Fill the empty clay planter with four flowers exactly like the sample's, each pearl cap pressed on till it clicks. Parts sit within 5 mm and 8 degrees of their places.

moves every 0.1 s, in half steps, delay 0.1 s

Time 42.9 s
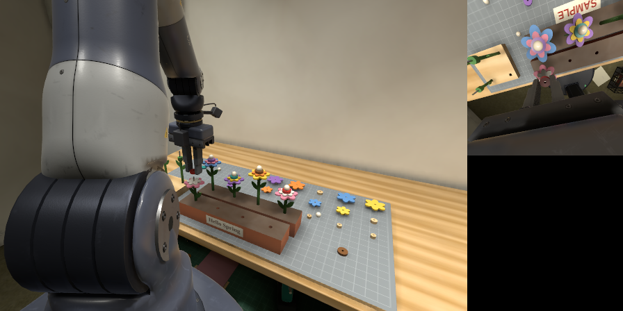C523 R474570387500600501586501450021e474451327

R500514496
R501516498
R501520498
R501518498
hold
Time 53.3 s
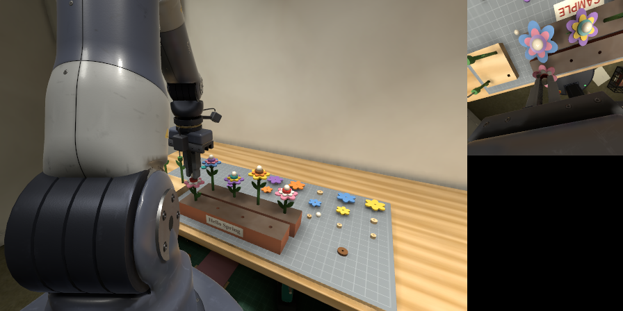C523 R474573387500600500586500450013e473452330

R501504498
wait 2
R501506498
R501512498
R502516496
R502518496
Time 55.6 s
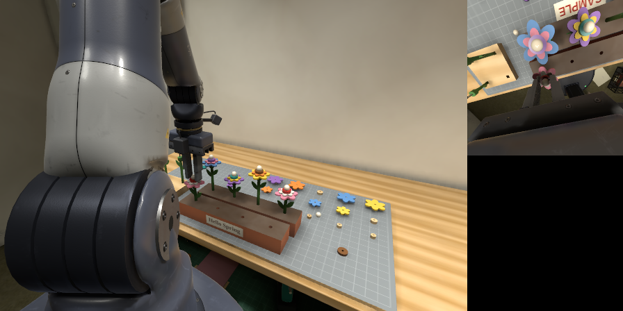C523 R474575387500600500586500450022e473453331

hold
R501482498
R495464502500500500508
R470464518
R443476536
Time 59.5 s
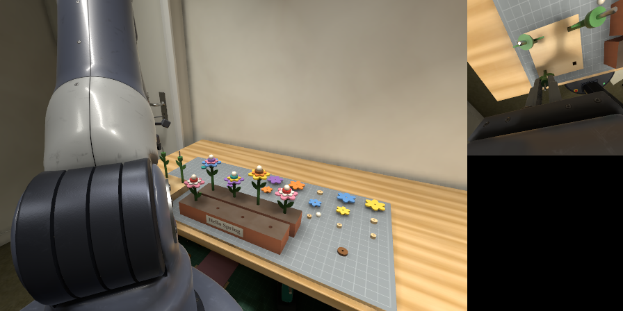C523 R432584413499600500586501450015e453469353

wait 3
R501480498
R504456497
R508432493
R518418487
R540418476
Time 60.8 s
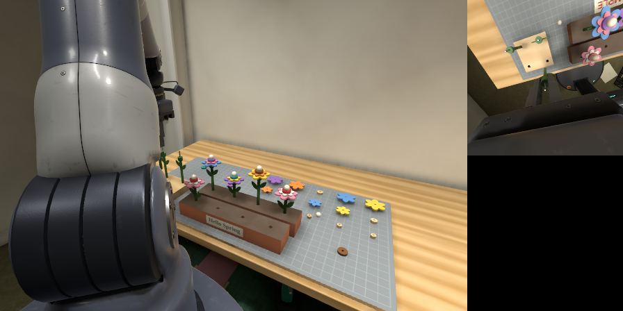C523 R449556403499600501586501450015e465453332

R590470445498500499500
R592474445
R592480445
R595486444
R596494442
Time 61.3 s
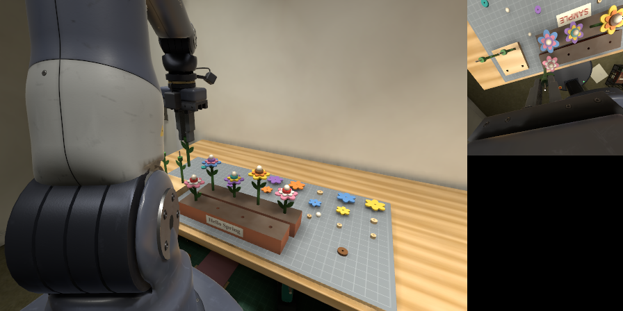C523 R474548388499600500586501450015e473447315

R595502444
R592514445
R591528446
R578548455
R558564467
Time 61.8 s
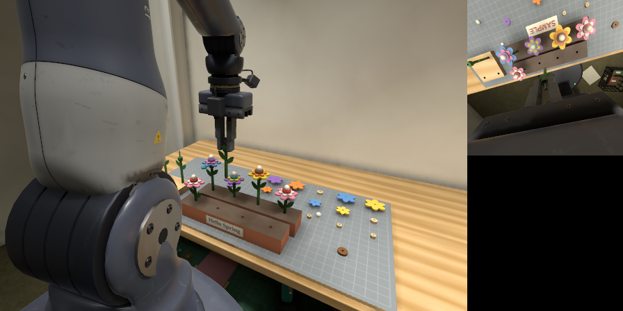C523 R499550373499600501586502450015e477446307

R533568481
R514564491
R504550497
R500534500
R500516500
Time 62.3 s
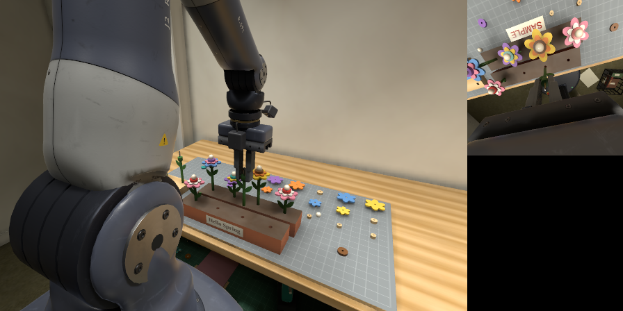C523 R507567369499600500586501450015e483448316

hold
R501500498
hold
R499500497
R497506494
R495512493
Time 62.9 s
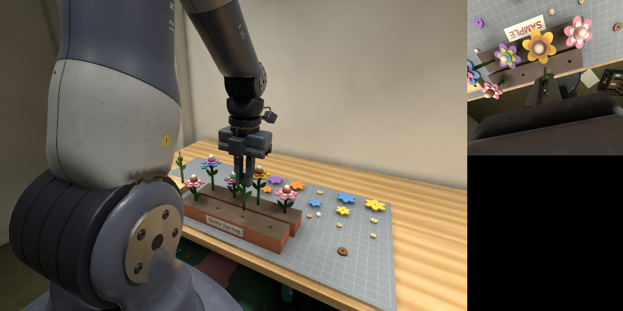C523 R507569369499600500586501450015e484449317

R497514494
R498514495
R499514497
R500514500
R500520500501500498500
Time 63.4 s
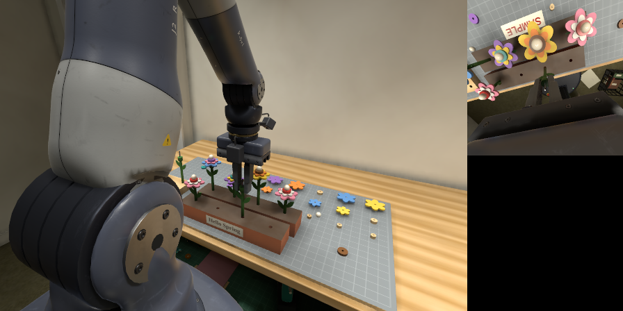C523 R507573368499600500586501450015e485449319

R501526498
R501528498
R501526498
R500516500
R498508499
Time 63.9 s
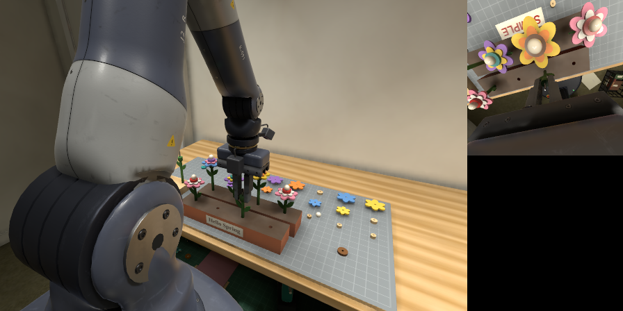C523 R507580368500600500586500450015e487451325

hold
R501500498
hold
hold
R501500498500500500513
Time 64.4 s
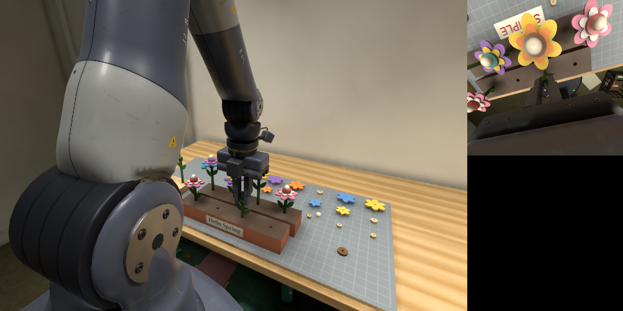C523 R506581368500600500586500450015e487452326

hold
hold
hold
hold
hold
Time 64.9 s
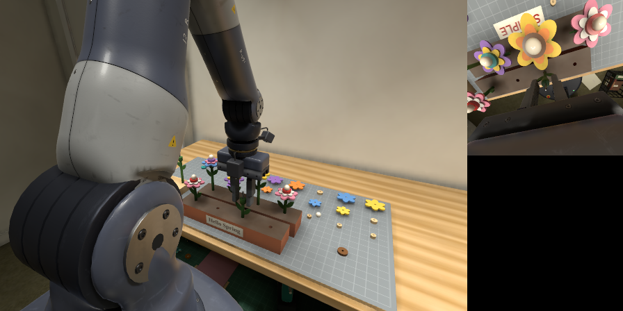C523 R507581368500600500586500450028e488452326

hold
hold
R500480500
R500460500500500500537
R502438501
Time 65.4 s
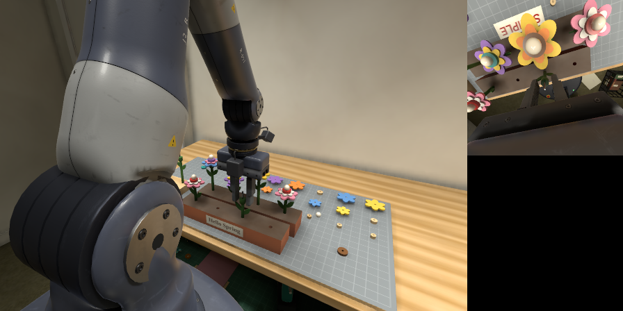C523 R507580368500600500586500450028e487451324

R504422505
R514418525500496500500
R525428547499492502500
R536456569499492502500
R545486582500492500500
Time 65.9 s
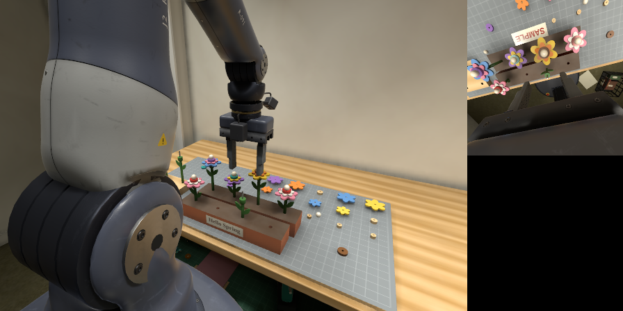C523 R509560373500600500588500452065e482448314

R547510588500490500500
R547524588500490500500
R544536584500490500500
R543544581500490500500
R541548578503490499500
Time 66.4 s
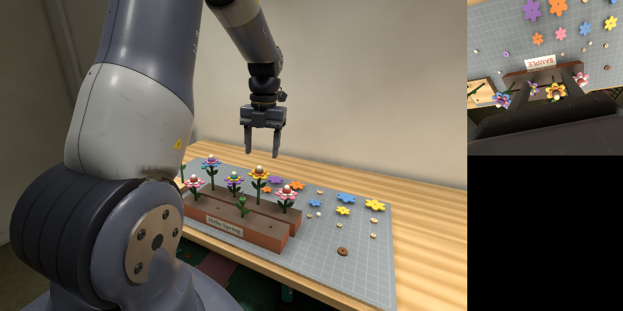C523 R521563397499600499592500460065e492457334

R541554576503490499500
R539558572503490499500
R536562569503490499500
R533562562500492500500
R528562553500492500500
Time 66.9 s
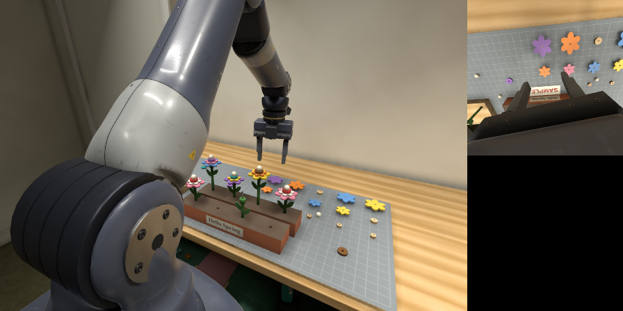C523 R532578418499600500595501469065e502474354

R522556539
R517550527503498499500
R510538516
R503528506
R502514501
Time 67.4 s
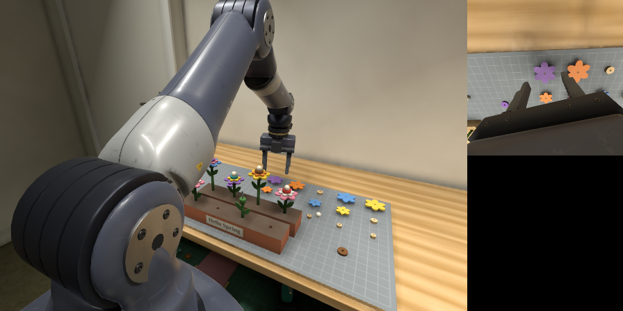C523 R537592429499600500596501473065e507490364

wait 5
R499498497
hold
hold
R499514497
R499530497
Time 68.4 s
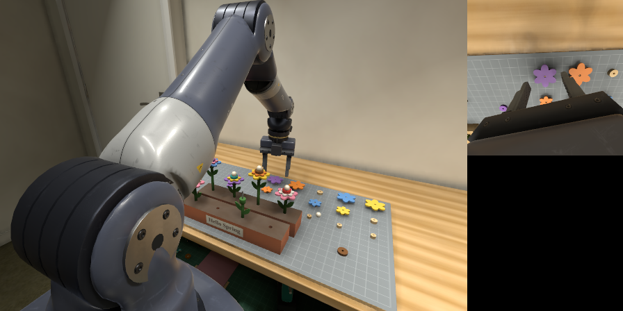C523 R538594429499600500596501473065e507491365

R498532499500498500500
R500522500
R501510498
hold
R499500497
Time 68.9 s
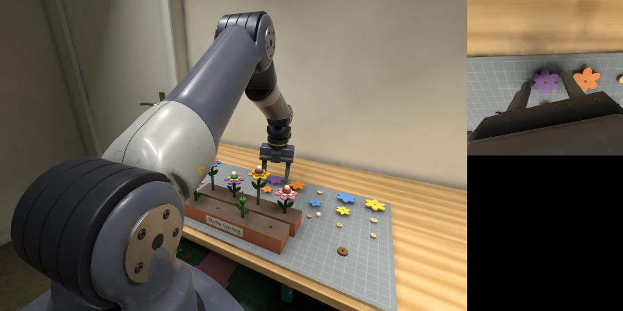C523 R537601429499600500597501474065e508494366

R499500497500500500481
hold
hold
hold
hold
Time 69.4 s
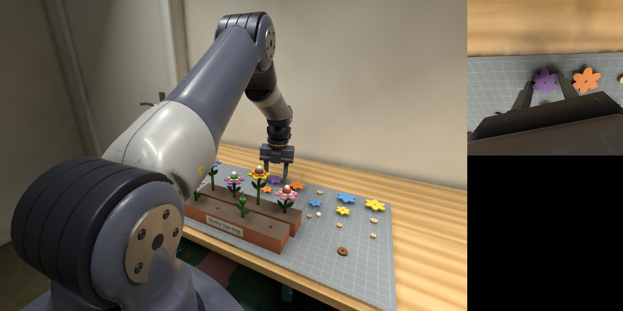C523 R537601429499600500597501474052e508494367

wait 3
R499480497
R498458495
R493438487
R490426477
R482418461
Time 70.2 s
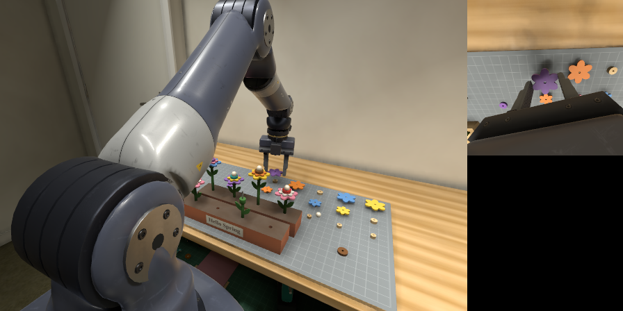C523 R536591428500600500597501474052e507489364

R473418448
R467424438
R464430431
R462438426
R459446422
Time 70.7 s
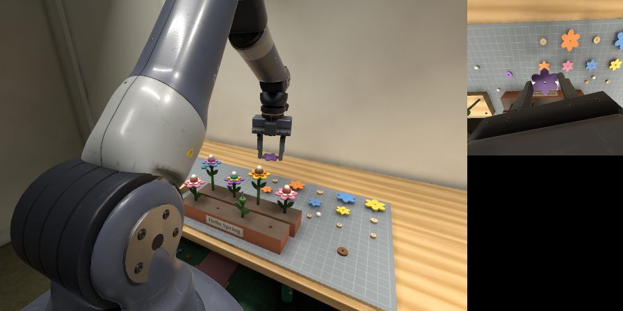C523 R528571412500600501597500474052e499469349

R457452419
R456458416
R453464412
R453472412
R456486416
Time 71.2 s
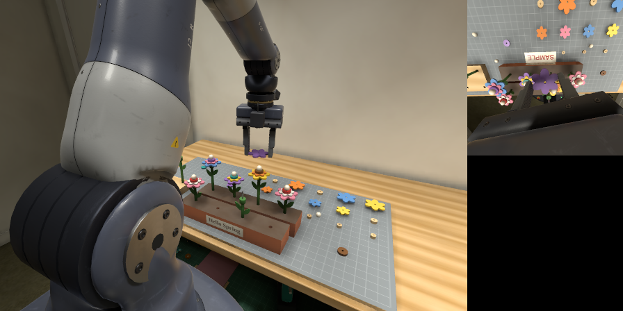C523 R516559389500600501597500474052e489453328

R459500424
R467516438
R479528455
R488530476
R494524490
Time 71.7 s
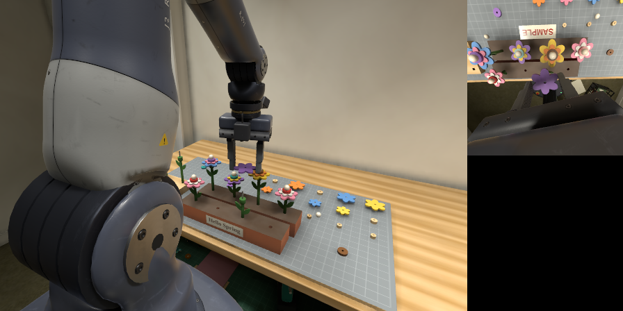C523 R508563372499600500597501474052e482448315

R497514496
hold
R501500498
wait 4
R502502501
hold
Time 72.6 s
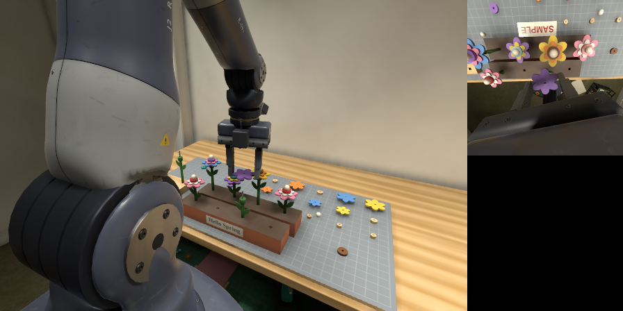C523 R507565372499600500597501474052e483448316

hold
hold
R498506487
R495514479
R495524479
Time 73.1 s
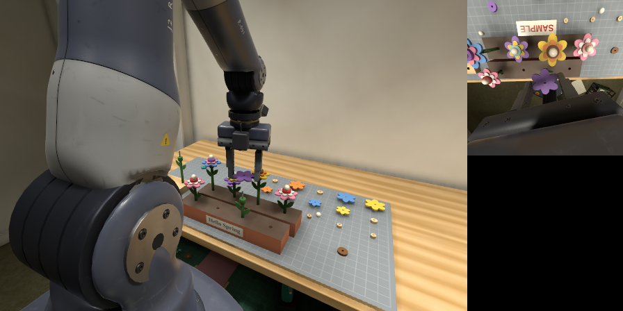C523 R507567370499600500597501474052e483448317

R495528484
R498524490
R500518496
R501516498
R499514497
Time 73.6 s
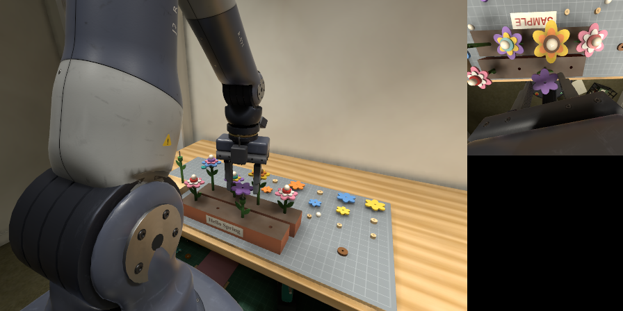C523 R506573368499600500597501474052e485449319

R501522498
R500528500
R500522500
R499510497
R501504498
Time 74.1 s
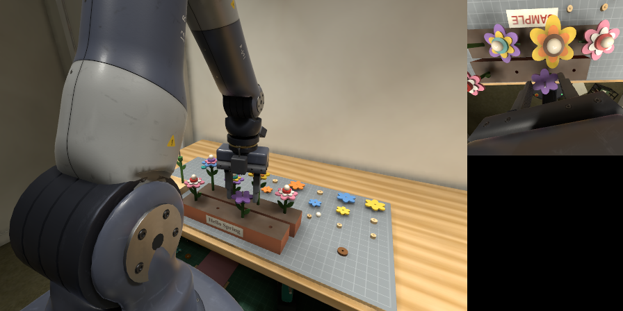C523 R506579368499600500597501474052e487451324

hold
hold
hold
R499500497500500500510
hold
hold
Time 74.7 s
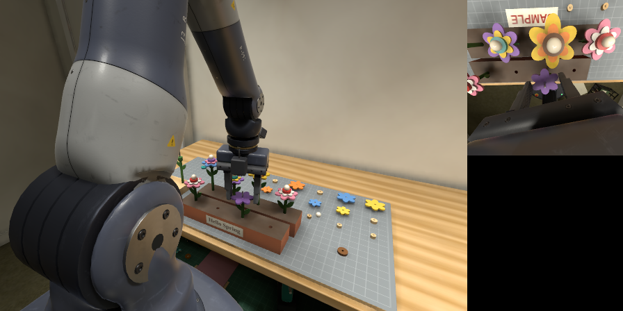C523 R506579367499600500597501474059e487451324

hold
hold
hold
R500480500
R502458501500500500486
R504438500
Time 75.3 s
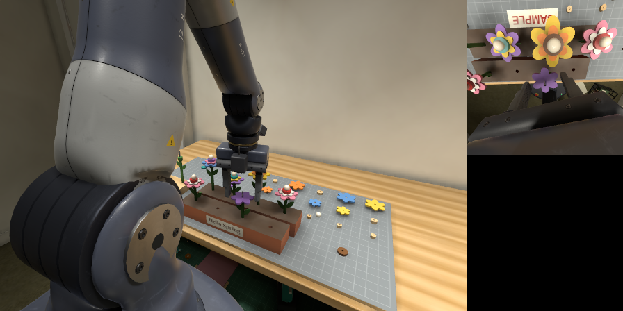C523 R506576368499600500597501474061e486451323

R513426500
R539426507
R566440512
R586470518
R595496521
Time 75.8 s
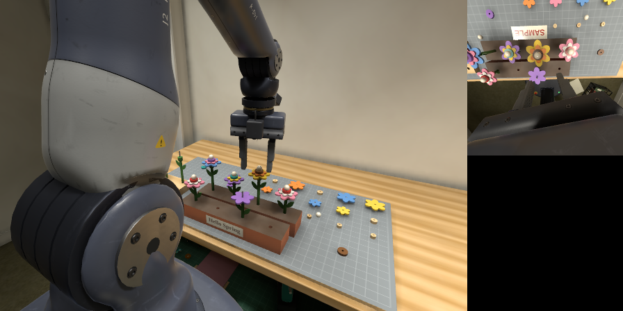C523 R517559370499600500597501474048e483447313

R598516520
R598528520
R594538520
R592544519
R590548518
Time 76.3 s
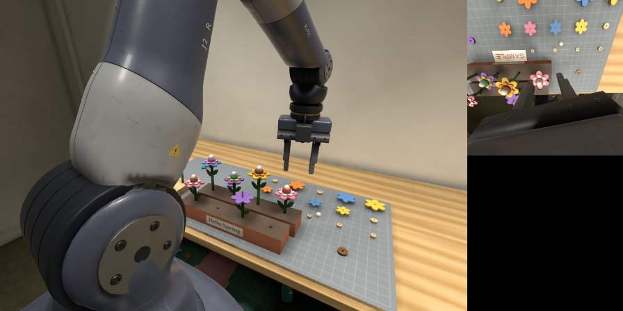C523 R543565376499600500597501474048e499454324

R587552519
R583556519
R579560517
R574560514
R563558513
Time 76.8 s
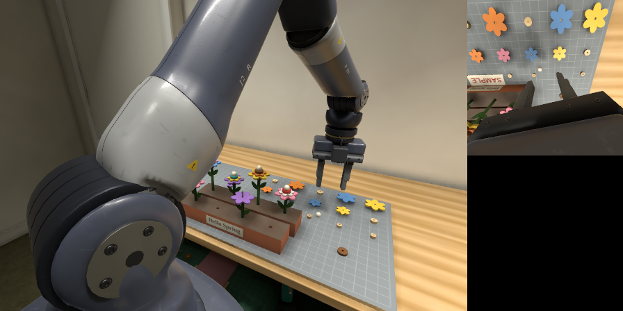C523 R567580381499600500597501474048e517468335

R551554511
R538548509
R523536503
R511526501
R504512500
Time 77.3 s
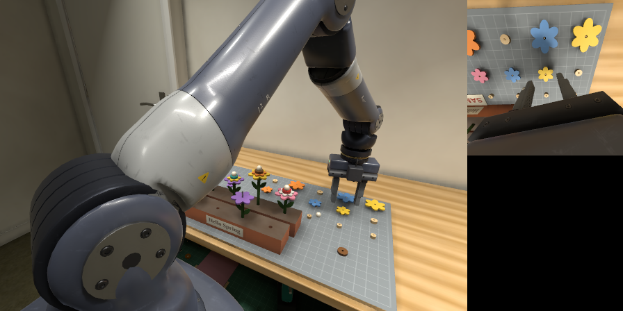C523 R578593384499600500597501474048e528481341

hold
hold
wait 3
R496498498
hold
hold
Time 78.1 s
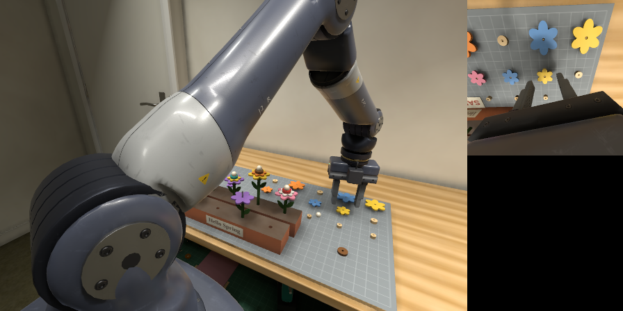C523 R578594384499600500597500474048e529482341

hold
R498512499
R498526499
R498526499
R501518498
R499510497
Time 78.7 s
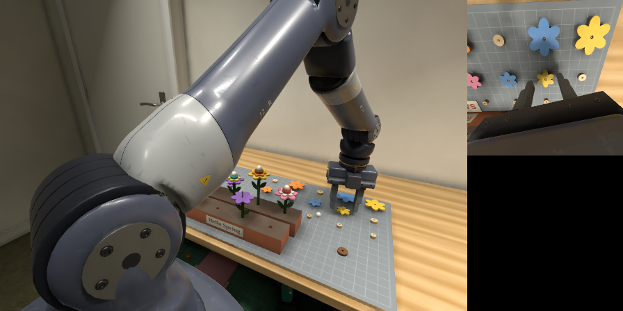C523 R578599384499600500597501474048e530485342

hold
hold
R498498499500502500481
hold
hold
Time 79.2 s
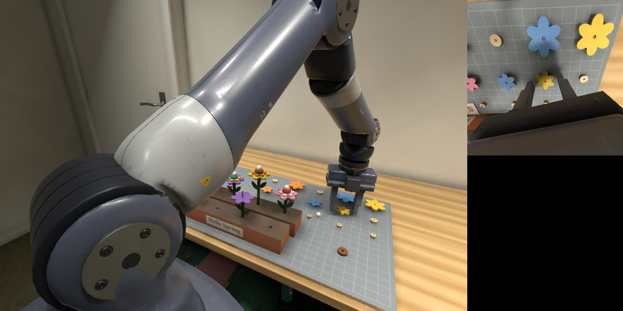C523 R578600384499600500596501473043e531486343

hold
hold
hold
R498478499
R495456497
R482436495
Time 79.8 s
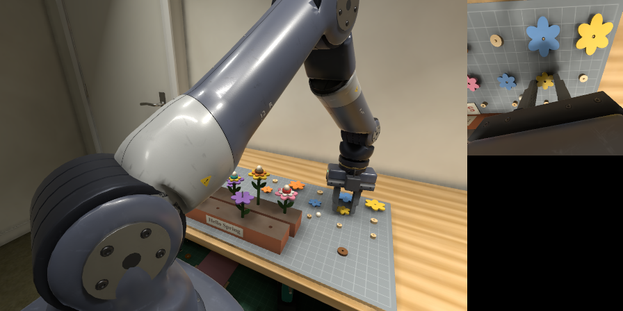C523 R578598384499600500596501473035e530485342

R470424493
R449418489
R434420488
R422426486
R415434485
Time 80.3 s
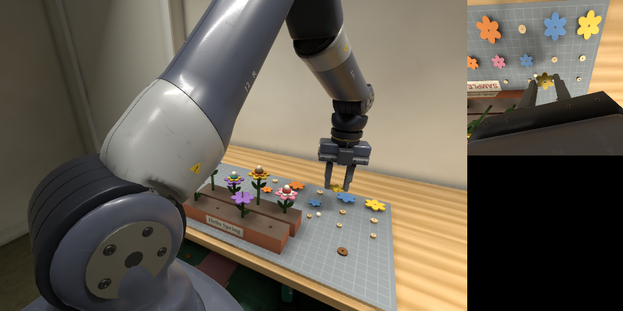C523 R567579382500600500596500473035e518469336

R409442484
R407448483
R404456481
R403462483
R398468483
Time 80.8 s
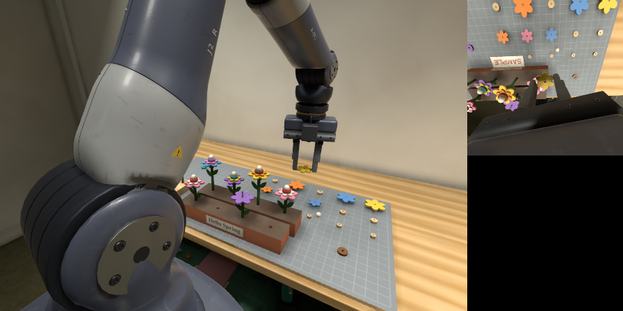C523 R542563377500600500596500473035e499455325

R399476481
R401488482
R407500483
R425516488
R447528490
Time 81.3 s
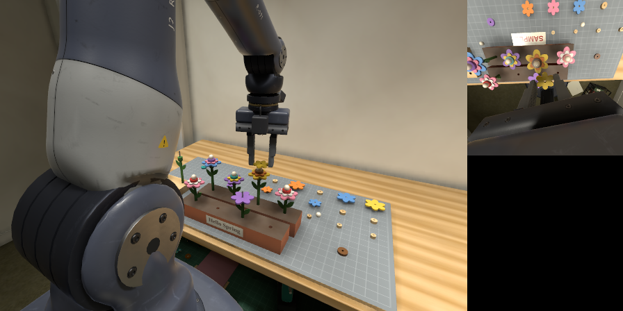C523 R515559372500600500596500473035e484448314

R470532493
R486528497
R496516500
hold
hold
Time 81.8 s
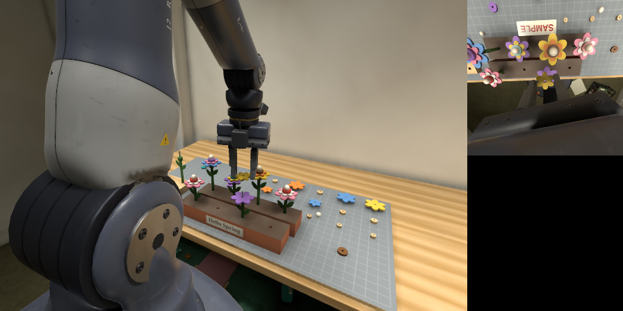C523 R507566371499600500596501473035e483448316

hold
hold
hold
R503500499
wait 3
R498506490
R496514482
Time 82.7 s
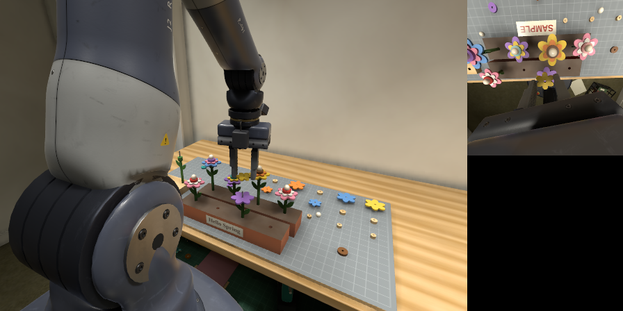C523 R507566371499600500596501473035e483448316

R496520482
R497524485498500499500
R499520493
R499516497
R499514497
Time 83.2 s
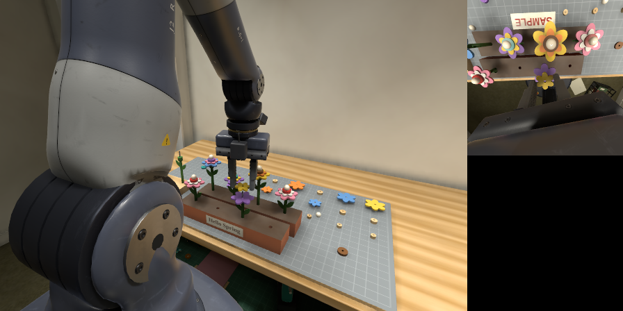C523 R507571368500600499596500473035e484449318

R501514498
R501516498
R501520498
R500516500
R500510500
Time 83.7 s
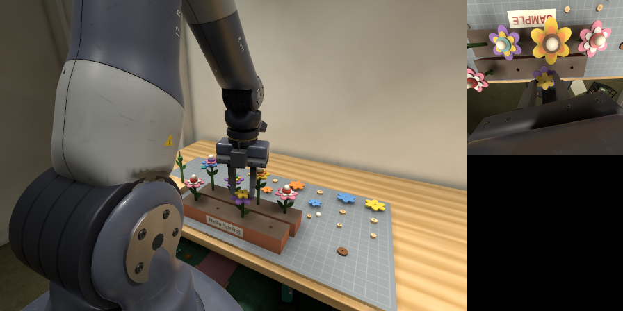C523 R506576367500600499596500473035e486450322

hold
hold
hold
R501500498500500500510
hold
hold
